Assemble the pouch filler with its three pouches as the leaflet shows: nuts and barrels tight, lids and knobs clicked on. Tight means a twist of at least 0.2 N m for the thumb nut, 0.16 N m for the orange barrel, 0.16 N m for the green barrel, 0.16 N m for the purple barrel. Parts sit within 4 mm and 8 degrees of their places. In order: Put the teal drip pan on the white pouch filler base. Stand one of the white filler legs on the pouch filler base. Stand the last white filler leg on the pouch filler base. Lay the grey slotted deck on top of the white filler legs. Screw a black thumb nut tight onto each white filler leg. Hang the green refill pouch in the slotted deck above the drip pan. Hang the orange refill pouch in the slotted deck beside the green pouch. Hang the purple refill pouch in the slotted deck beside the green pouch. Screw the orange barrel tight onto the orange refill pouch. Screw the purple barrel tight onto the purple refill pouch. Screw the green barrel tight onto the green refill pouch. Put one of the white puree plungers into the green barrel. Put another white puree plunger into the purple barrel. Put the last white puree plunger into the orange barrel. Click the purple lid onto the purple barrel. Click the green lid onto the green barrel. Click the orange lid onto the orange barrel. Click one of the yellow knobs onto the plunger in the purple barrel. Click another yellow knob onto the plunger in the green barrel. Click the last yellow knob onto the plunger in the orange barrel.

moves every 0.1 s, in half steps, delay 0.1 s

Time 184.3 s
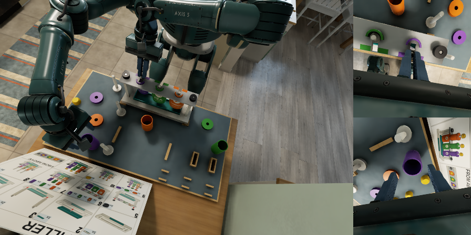C566 R442640288499600501455501411062e437584362 L486625345490594467404500530006e559554337

L497500488
L496500489
L497500490
L497500490
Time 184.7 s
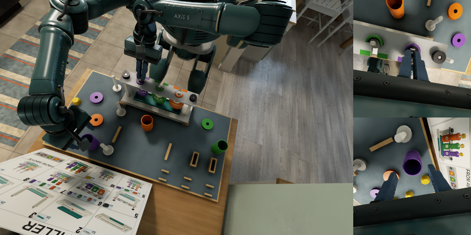C566 R442640288499600501455501411062e437584362 L485625342490594467404500529006e560555336

L498500493
hold
hold
L500500500500498500514
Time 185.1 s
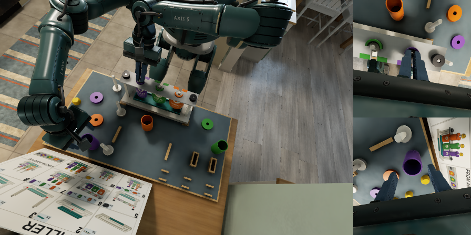C566 R442640288500600501455501411062e437584362 L485625341490594467404500529006e560556336

hold
L500500500500500500500
hold
hold
